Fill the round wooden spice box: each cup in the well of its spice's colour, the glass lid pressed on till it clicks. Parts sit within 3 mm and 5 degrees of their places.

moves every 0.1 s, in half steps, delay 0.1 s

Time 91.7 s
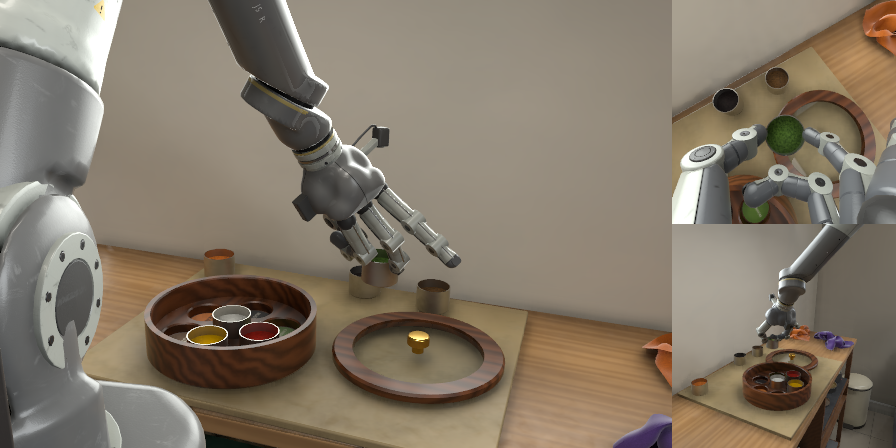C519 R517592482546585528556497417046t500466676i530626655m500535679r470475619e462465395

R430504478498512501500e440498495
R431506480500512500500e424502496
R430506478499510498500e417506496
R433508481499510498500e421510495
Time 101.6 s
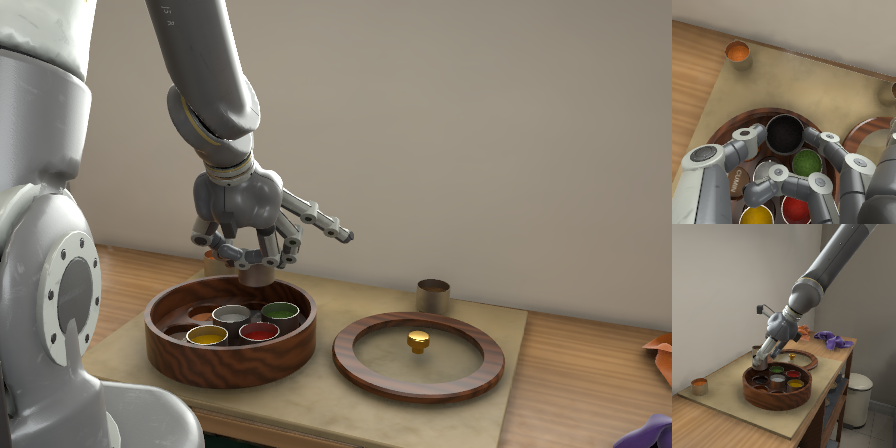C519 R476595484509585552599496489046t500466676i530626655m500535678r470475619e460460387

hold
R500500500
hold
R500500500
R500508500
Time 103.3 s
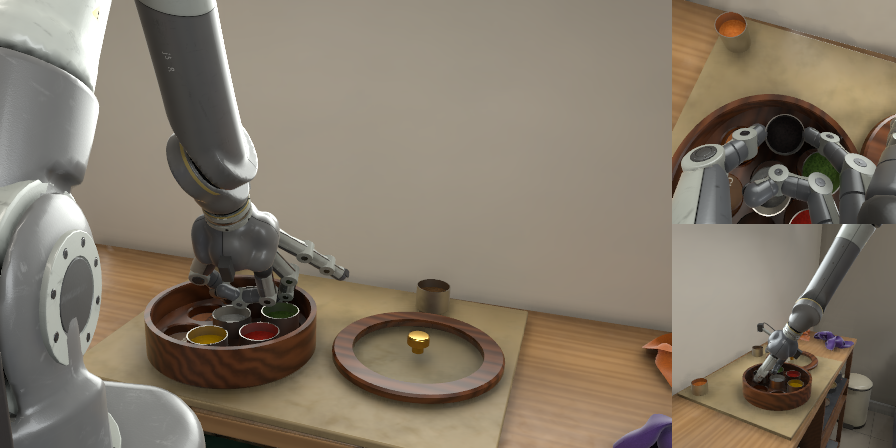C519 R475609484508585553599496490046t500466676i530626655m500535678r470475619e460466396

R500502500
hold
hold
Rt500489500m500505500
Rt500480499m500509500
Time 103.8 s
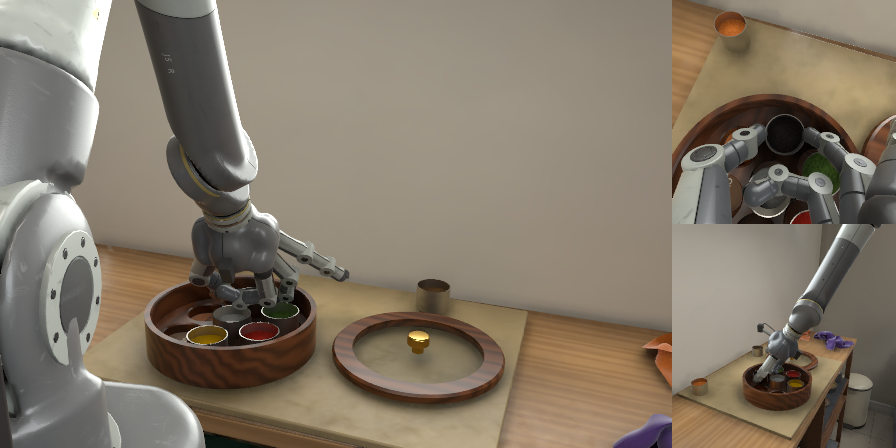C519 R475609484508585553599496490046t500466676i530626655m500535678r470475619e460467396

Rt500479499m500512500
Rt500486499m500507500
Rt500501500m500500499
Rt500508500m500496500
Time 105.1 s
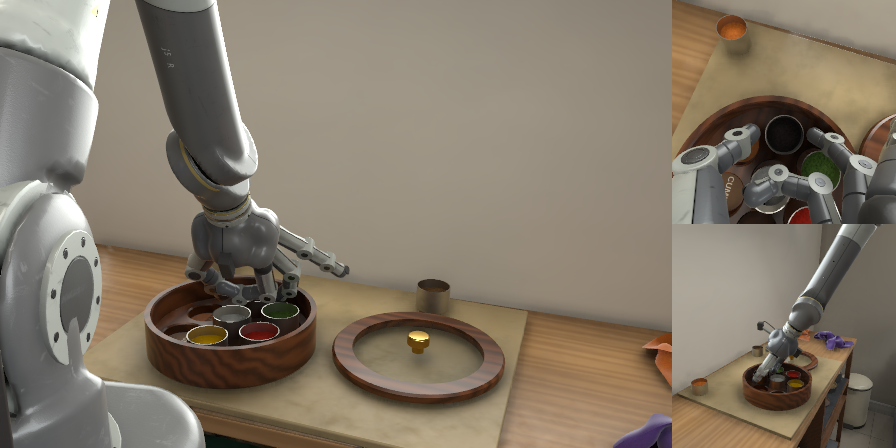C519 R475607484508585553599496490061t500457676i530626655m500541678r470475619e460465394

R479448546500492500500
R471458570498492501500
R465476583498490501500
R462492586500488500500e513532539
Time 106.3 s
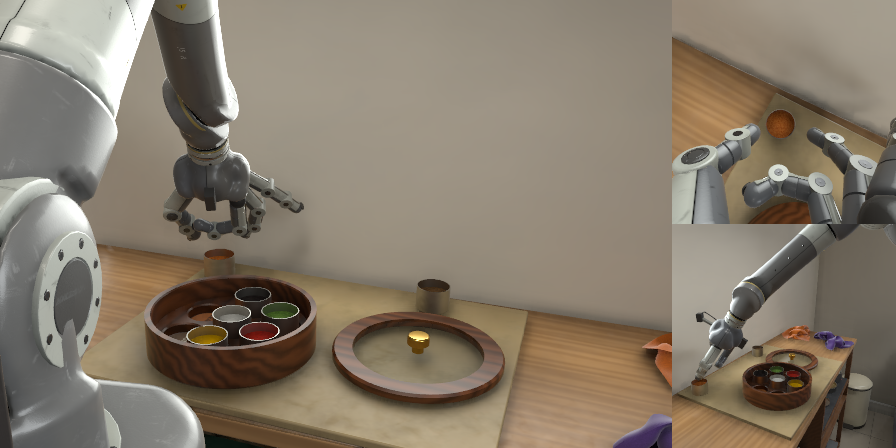C519 R457600526498585552599497510061t500457676i530626655m500541678r470475619e463482410

R497502507
hold
hold
R500500500
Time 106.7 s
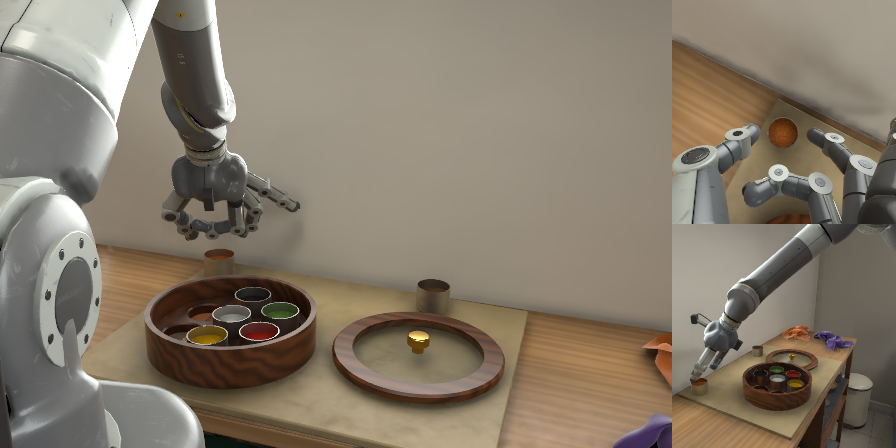C519 R456600529498585553599496511061t500457676i530626655m500541678r470475619e462484412

R500502500
R499512503
R500522504
R500530504
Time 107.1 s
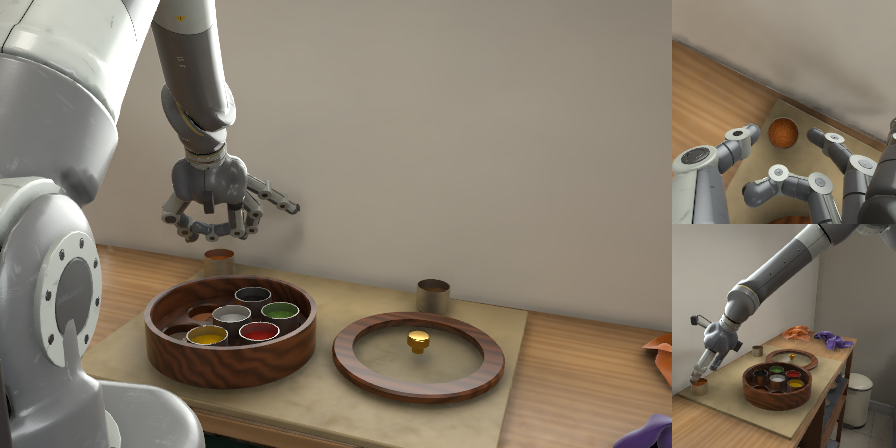C519 R456602529498585553599496511061t500457676i530626655m500541678r470475619e462485412

R502534503
R502532503
R501530502
R500520500
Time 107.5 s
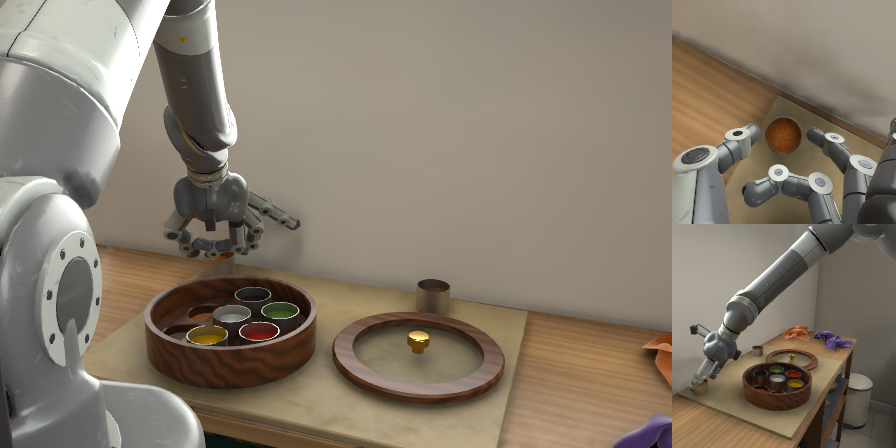C519 R456609530498585553599496510061t500457676i530626655m500541678r470475619e462489415

R501512497
hold
R500502500
hold
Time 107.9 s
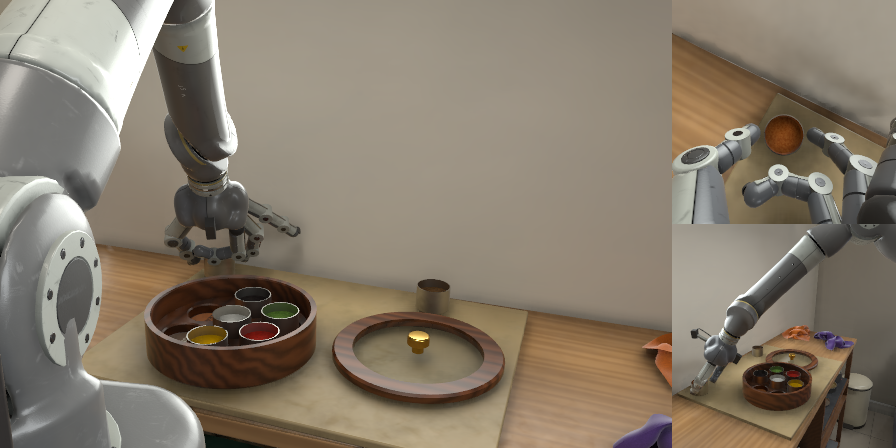C519 R456612530498585553599496510061t500457676i530626655m500541678r470475619e462491416

hold
Rt500508500m500492500
hold
hold
Rt500504500
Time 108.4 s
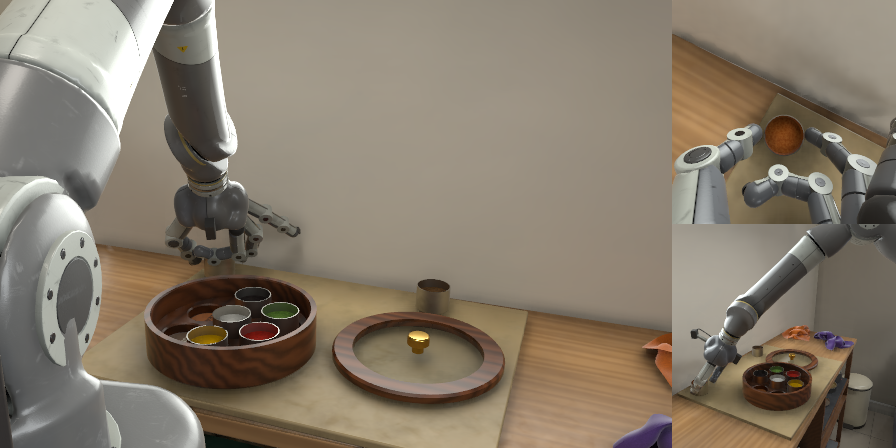C519 R456612530498585553599496510051t500461676i530626655m500536678r470475619e462491416

Rt500504500m500496500
Rt500506500m500494500
Rt500508499m500492499
Rt500509499m500491499
Rt500509498m500489497
Rm500487497
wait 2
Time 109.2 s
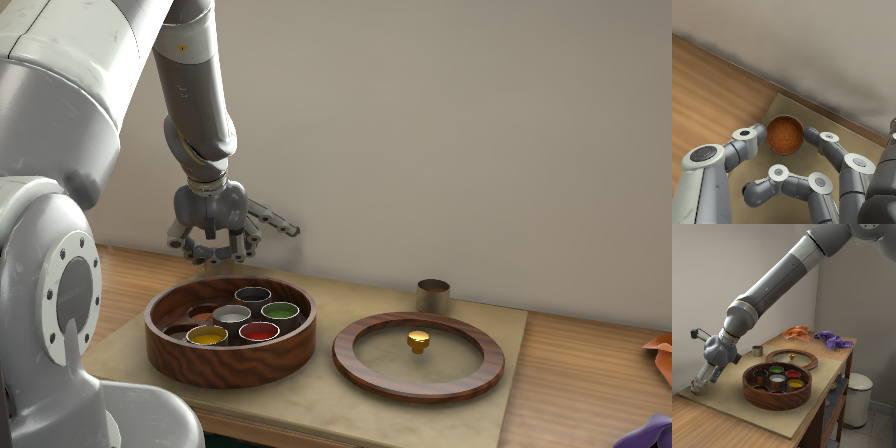C519 R456612530498585553599496511046t500465676i530626655m500534679r470475619e462491416

R501488497
R500474493498498501500
R501458476501490502500
R507452455500482500500
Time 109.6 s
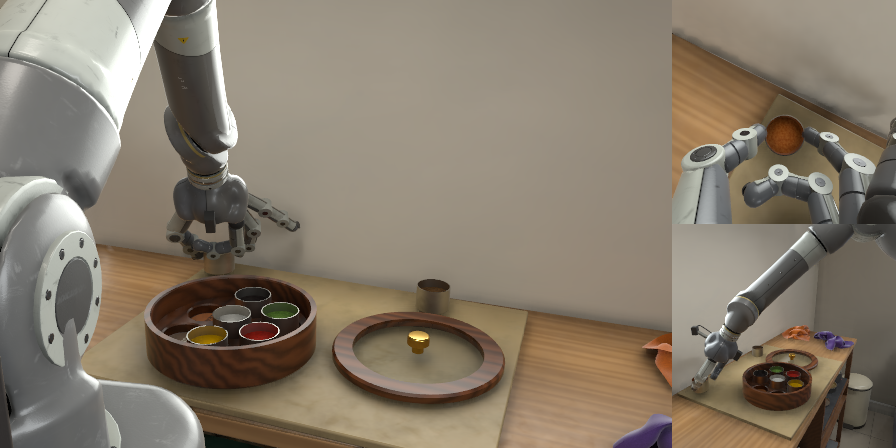C519 R456608528497585553599497512046t500465676i530626655m500534679r470475619e463489415

R509454443498474501500
R507462439498468501500
R507468439498466501500
R507472439498466501500
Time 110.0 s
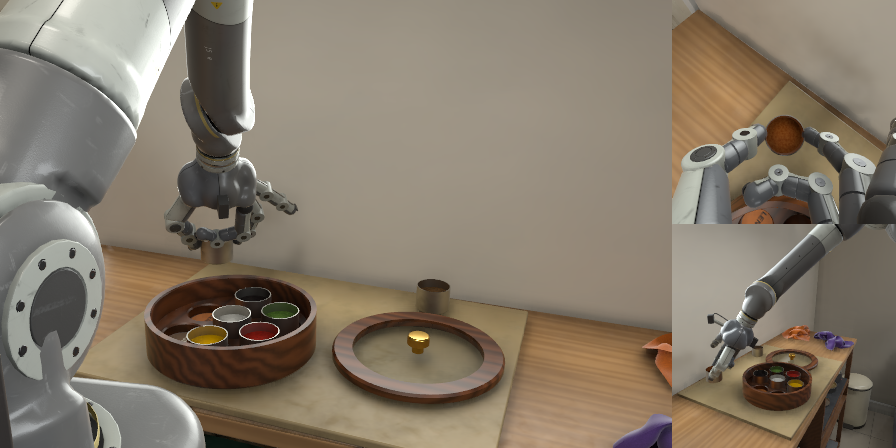C519 R457599516486585551595496532046t500465676i530626655m500534679r470475619e476479406

R507476439499464503500
R507480439499464503500e593502453
R508482438499466503500e586506453
R505486437498466501500e577510454
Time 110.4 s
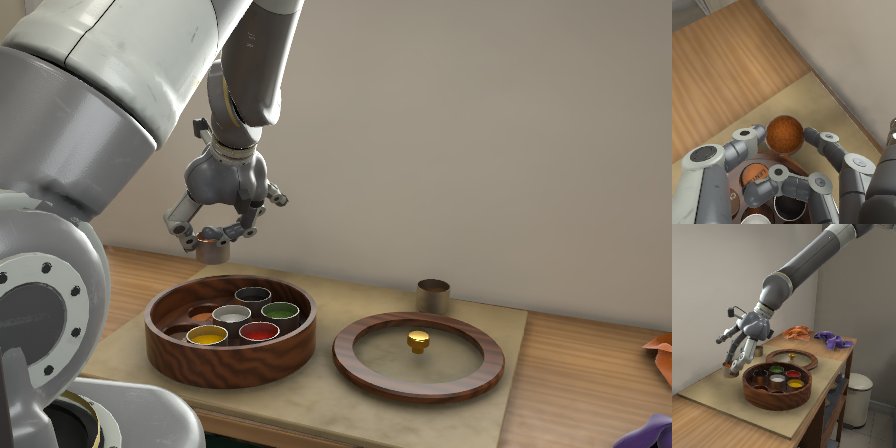C519 R459594502474585546583496555046t500465676i530626655m500534679r470475619e494476395

R506492435498464501500e573514454
R508498434499466503500
R507508439499472503500
R504516450498476501500
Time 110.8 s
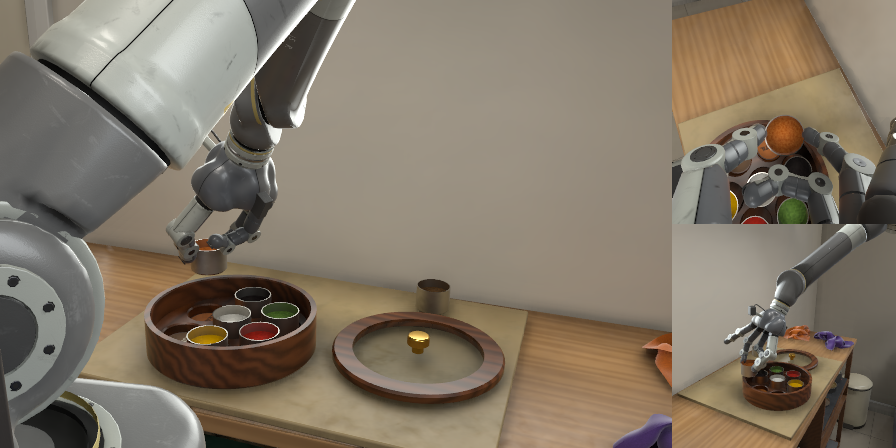C519 R460592488463585538567495574046t500465676i530626655m500534679r470475619e509477385

R500518469498484501500
R501516483498492501500
R500508493498496501500
hold
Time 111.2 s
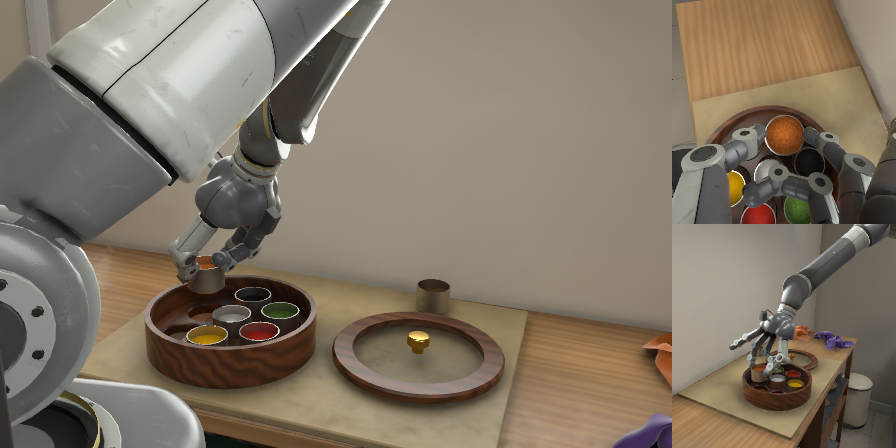C519 R460596481459585534559496581046t500465676i530626655m500534679r470475619e515480382

hold
hold
R500508500
R500518500
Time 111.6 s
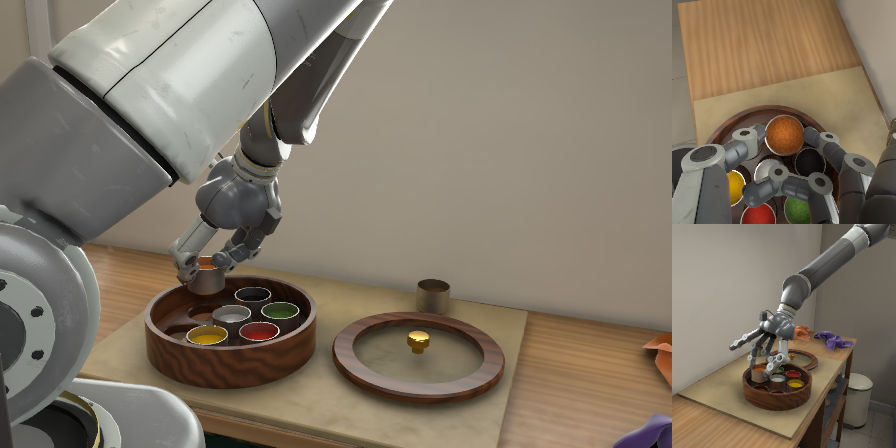C519 R460596481459585533559497581046t500465676i530626655m500534679r470475619e515481382

R500526500
R499530498
R501530497
R502526499
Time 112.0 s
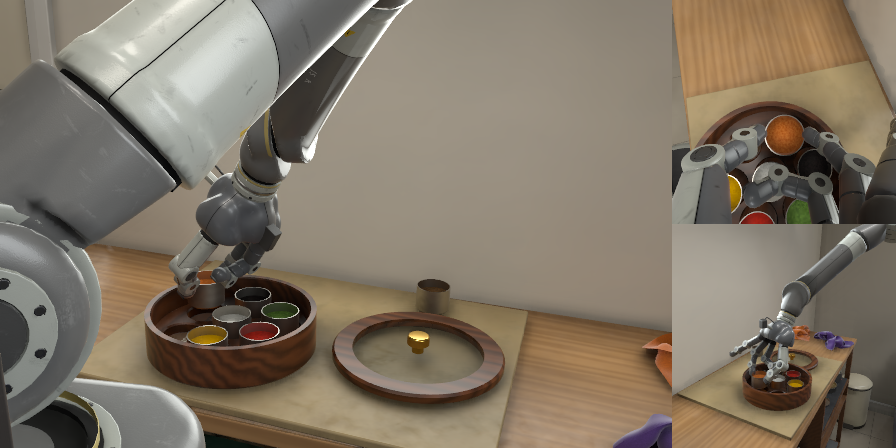C519 R460602481459585533559497581046t500465676i530626655m500534679r470475619e516483384

R500522500
R500520500
R500516500
R500512500
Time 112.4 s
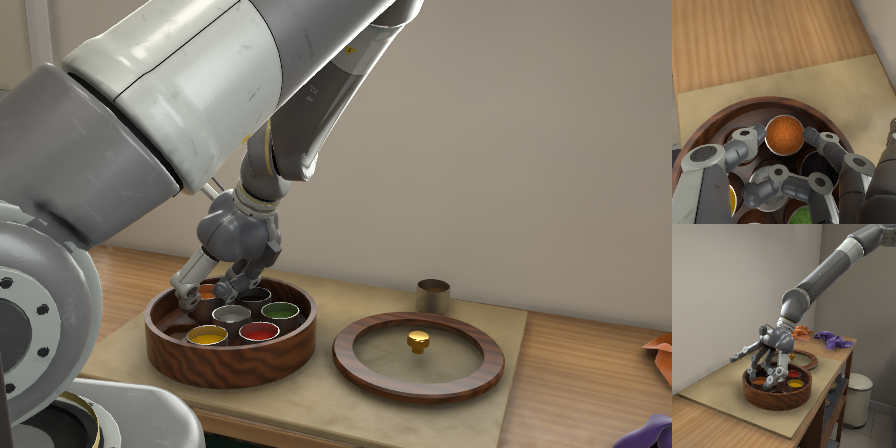C519 R460607481459585533559497581046t500465676i530626655m500534679r470475619e517486386

R500508500
R500506500
hold
hold
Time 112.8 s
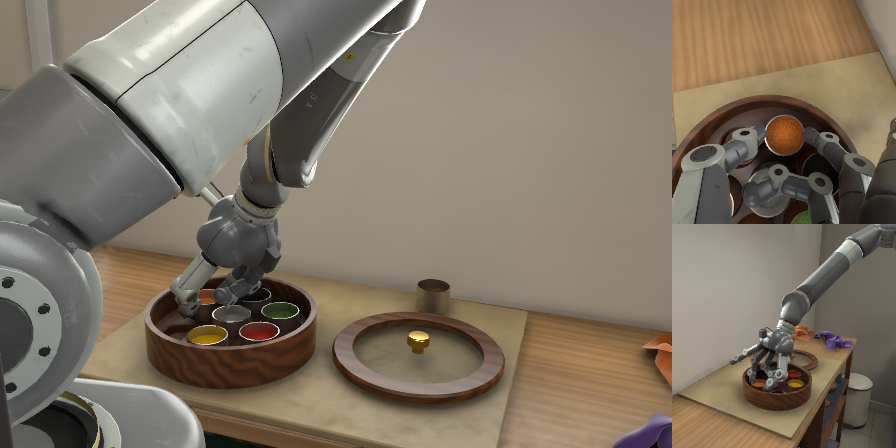C519 R460609481459585533559497581046t500465676i530626655m500534679r470475619e517487387

Rt500489500m500505500
Rt500480499m500509500
Rt500479499m500512500
Rt500488499m500507500
Rt500502500m500501500
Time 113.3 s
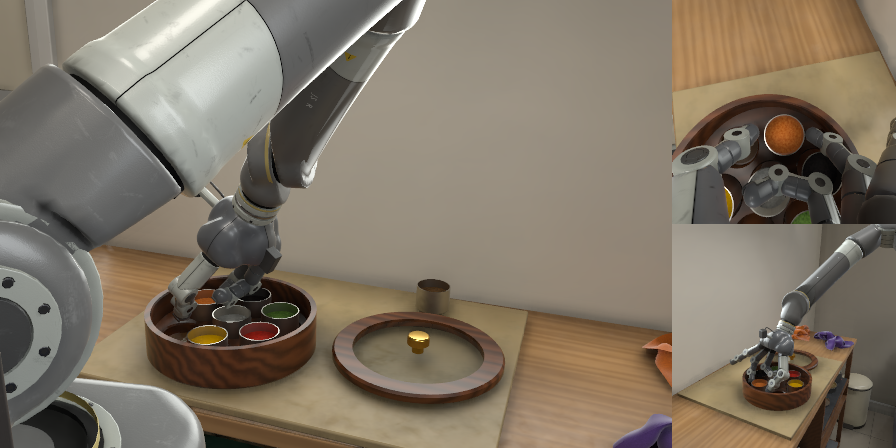C519 R460609481459585533559497581066t500452676i530626655m500541679r470475619e517487387

Rt500508500m500497499
Rt500509500
hold
Rt500504500m500499500
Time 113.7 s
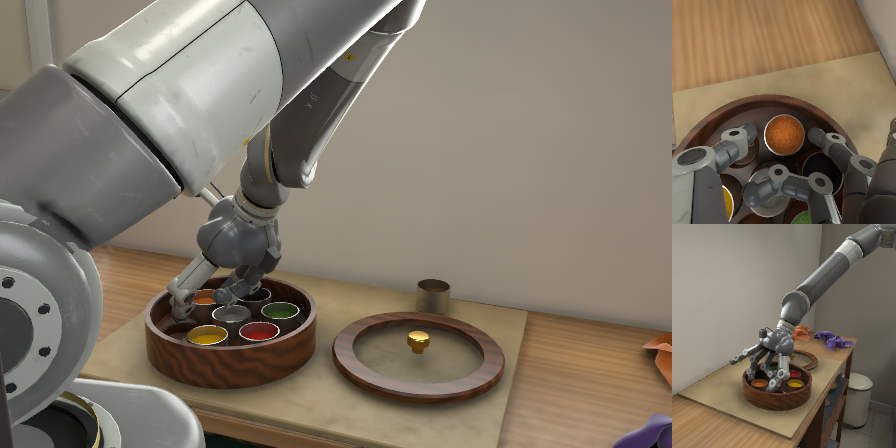C519 R460609481459585533559497581065t500453676i530626655m500542678r470475619e517487387

hold
hold
hold
R500488500
R504472500
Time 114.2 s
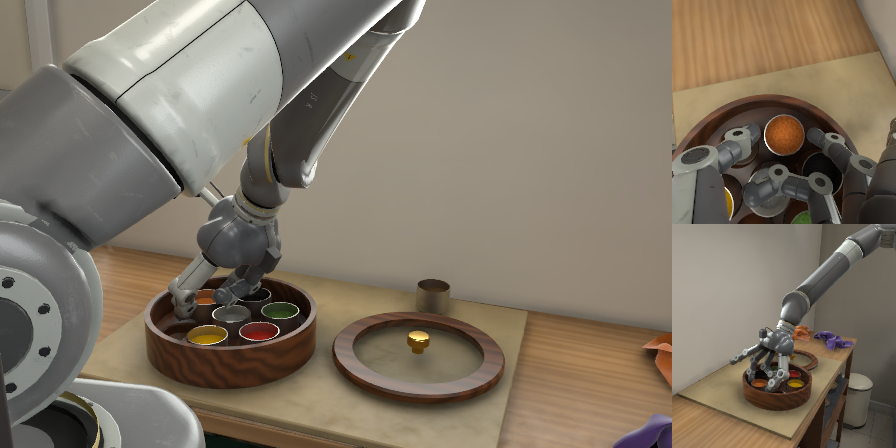C519 R460609481459585533559497581061t500457676i530626655m500541678r470475619e517487387

R518456503500508500500
R537448510498516501500
R556454514497522499500
R570466517497530499500e492474476
